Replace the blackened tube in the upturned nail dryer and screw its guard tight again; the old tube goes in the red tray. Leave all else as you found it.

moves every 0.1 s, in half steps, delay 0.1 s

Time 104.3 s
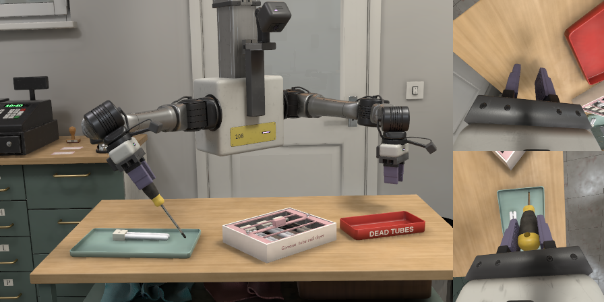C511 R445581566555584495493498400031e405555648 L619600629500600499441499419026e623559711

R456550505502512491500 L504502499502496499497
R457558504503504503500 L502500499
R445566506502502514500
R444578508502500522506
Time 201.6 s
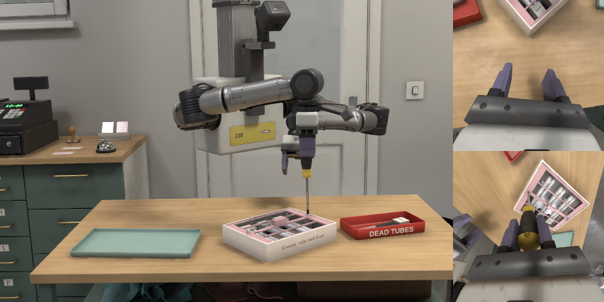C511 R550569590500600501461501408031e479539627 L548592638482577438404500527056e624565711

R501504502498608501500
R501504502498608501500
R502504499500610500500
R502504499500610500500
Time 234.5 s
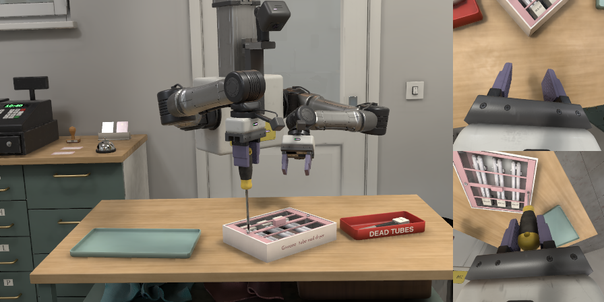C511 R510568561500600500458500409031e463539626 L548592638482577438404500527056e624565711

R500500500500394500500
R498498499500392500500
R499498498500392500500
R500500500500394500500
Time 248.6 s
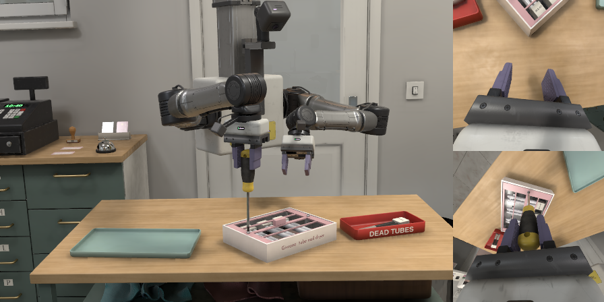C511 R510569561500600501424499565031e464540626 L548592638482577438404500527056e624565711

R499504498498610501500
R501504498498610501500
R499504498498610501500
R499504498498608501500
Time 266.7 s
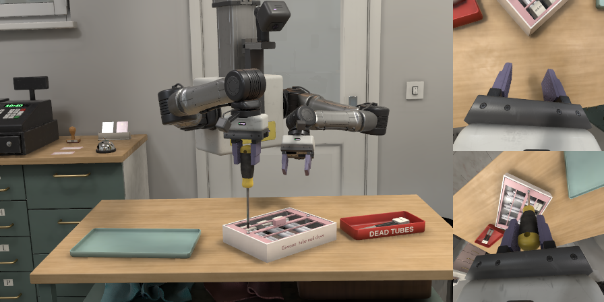C511 R510566561500600500403500525031e465538626 L548592638482577438404500527056e624565711

R500496500500404500500
R498498501500402500500
R500498500500402500500
R498496501499408498500
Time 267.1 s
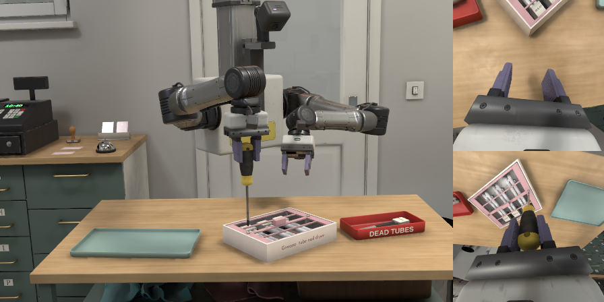C511 R510565561500600500411500454031e464538626 L548592638482577438404500527056e624565711

R486496502499438496500
R468498505496472493500
R443498511492484486500e403506510
R421498515489482478500
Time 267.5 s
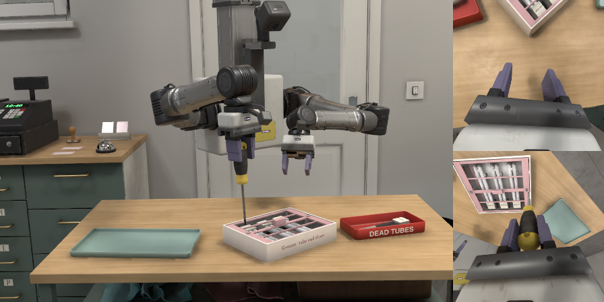C511 R503565562506600496430502428031e453539627 L548592638482577438404500527056e624565711

R408502514489478476500
R408508513488476474500
R409516510488478474500
R410526508488478474500
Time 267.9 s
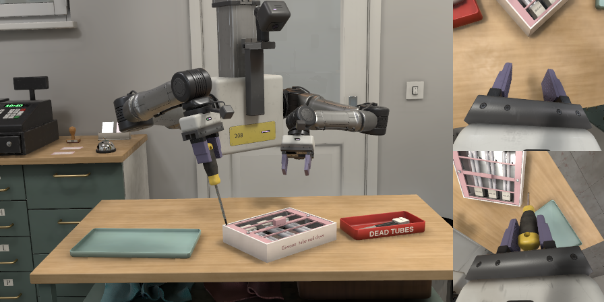C511 R483566565526596490444506417031e427545634 L548592638482577438404500527056e624565711

R409534504488476474500
R409538502486476475500
R411540501487478477500
R411540503489478476500
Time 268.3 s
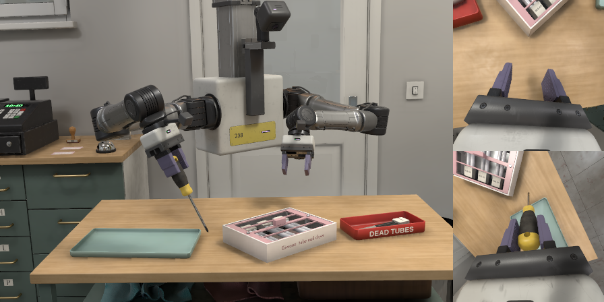C511 R463574566545588487461507408031e409552644 L548592638482577438404500527056e624565711

R409540504488476474500
R409538502486476475500
R411538501487478477500
R418538503487478477500
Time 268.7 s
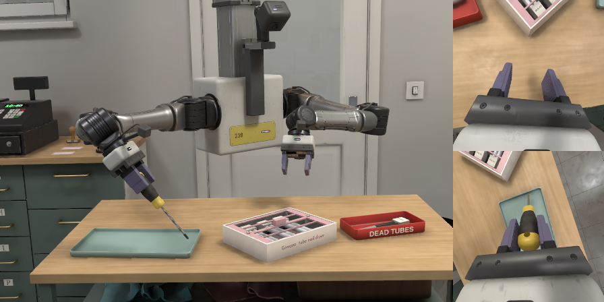C511 R441584567565575489481503402031e400556651 L548592638482577438404500527056e624565711

R440540503491484484500
R463544502495490491500
R471550502
R470552503
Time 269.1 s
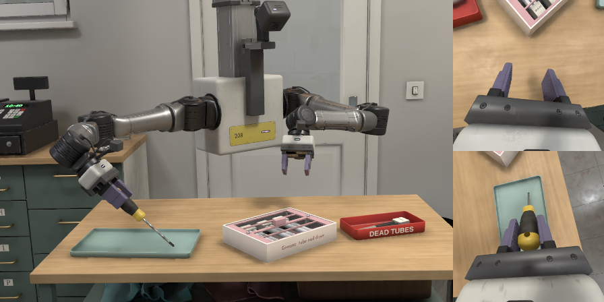C511 R434592567571570491487500401031e399558653 L548592638482577438404500527056e624565711

R466556504501500502506
R466566506
R474566503499500504506
R476564503
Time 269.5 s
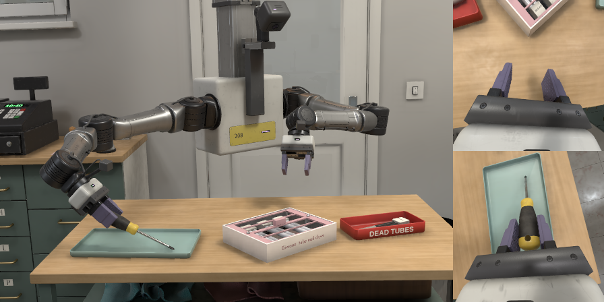C511 R426607568570571491487500401032e399561653 L548593638482577438404500527056e624565711

R482552503
R488542501500500500500
R494532500
R496526501501500502515
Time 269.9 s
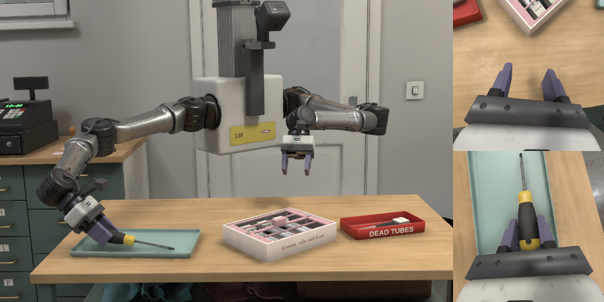C511 R424615568571570491487500401032e401564651 L548592638482577438404500527056e624565711

R498514501
hold
hold
hold
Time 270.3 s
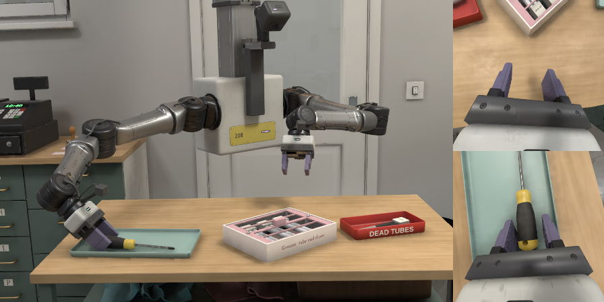C511 R423617568570571491487500401047e401564651 L548592638482577438404500527056e624565711

hold
R500484500
R500462500
R501436504500504500500
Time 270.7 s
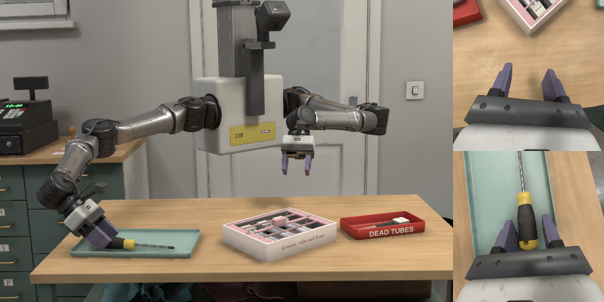C511 R423613568570571491487500401047e400563652 L548592638482577438404500527056e624565711

R502418508500510500504
R505426515503520503500
R507444525504528505508
R508462529504534505500
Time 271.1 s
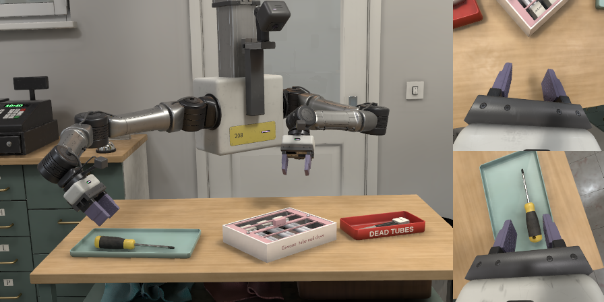C511 R425597572565573480470501405055e391557661 L548592638482577438404500527056e624565711

R507472529503534503503e460486556
R508476529503534503500e465492552
R508478529504534505504e470490548
R507478529504534505500e476486545
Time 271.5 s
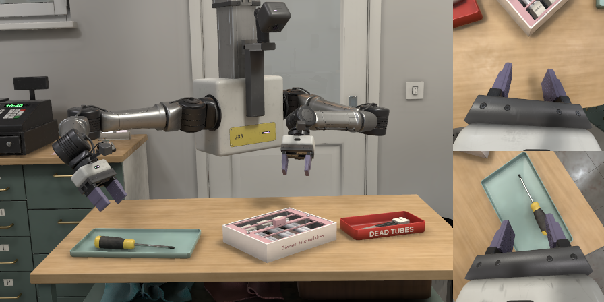C511 R426592578557576468449501414062e384554673 L548592638482577438404500527056e624565711

R507480529504534505503
R507480529504534505500
R507480529504534505504
R507480529503534503500
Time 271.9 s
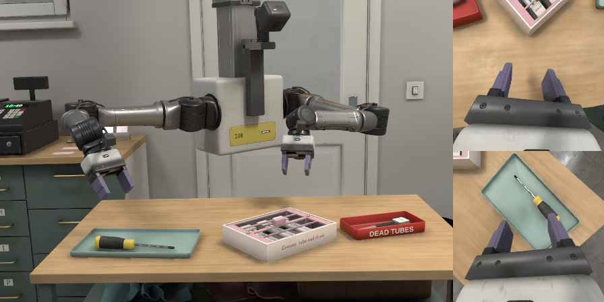C511 R428588585543579457429501430069e380550681 L548593638482577438404500527056e624566711

R506480527503532503500
R505482524503526503500
R503488516502518501500
R502494508502510501500
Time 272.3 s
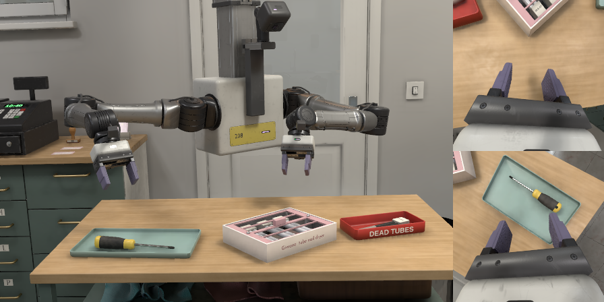C511 R429584590532581450416500446069e378547686 L548592638482577438404500527056e624566711

hold
hold
hold
hold
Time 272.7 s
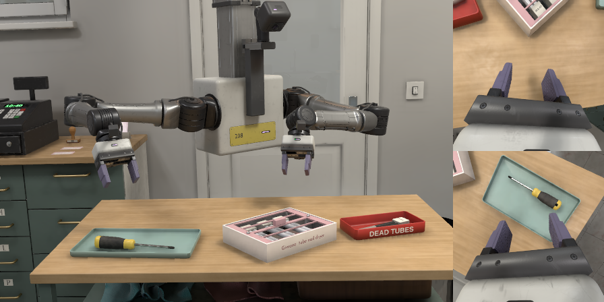C511 R429584590531581451416500446069e378547686 L548592638482577438404500527056e624566711

hold
hold
hold
hold
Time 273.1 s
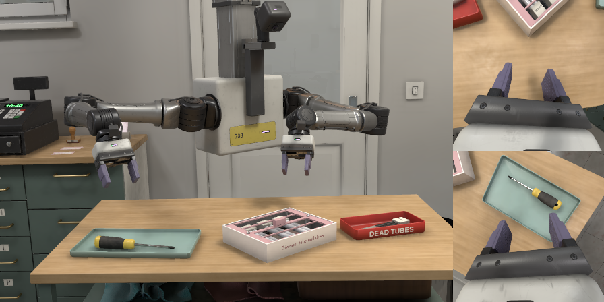C511 R429584590531581451416500446069e378547686 L548592638482577438404500527056e624566711

hold
hold
hold
hold
